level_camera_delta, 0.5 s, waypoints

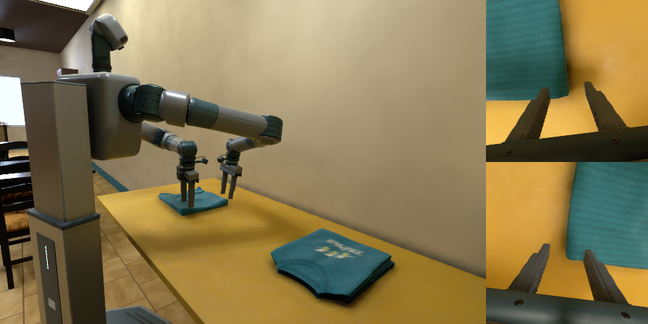R -71 420 1320, -14 99 6, -63 -13 77, 57. L -246 419 1177, -3 99 15, 63 13 -76, 58. Base. Camera 1293, 1 18 98, 100 -3 0

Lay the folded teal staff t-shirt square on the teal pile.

R494549506501500500494 L496550507500500500492 B500500500
